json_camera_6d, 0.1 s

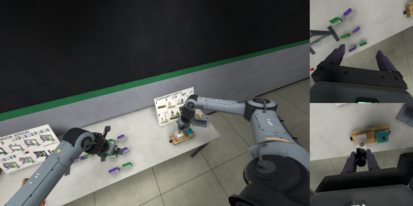R 207 189 857, 0 63 78, 92 -30 24, 32. L -243 273 654, 7 48 88, 96 20 -19, 94. Base. Camera 1026, 0 -63 -78
{"right": {"position": [0.207, 0.189, 0.857], "rotation": [-0.383, -0.717, 0.583, 0.924, -0.295, 0.243], "gripper": 0.032}, "left": {"position": [-0.243, 0.273, 0.654], "rotation": [0.266, -0.855, 0.445, 0.961, 0.200, -0.191], "gripper": 0.094}, "base": [0.000, 0.000, 0.000]}

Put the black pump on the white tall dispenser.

{"right": {"position": [0.208, 0.213, 0.887], "rotation": [-0.383, -0.721, 0.578, 0.924, -0.297, 0.241], "gripper": 0.000}, "left": {"position": [-0.243, 0.273, 0.654], "rotation": [0.266, -0.855, 0.445, 0.961, 0.200, -0.191], "gripper": 0.094}, "base": [0.000, 0.000, 0.000]}
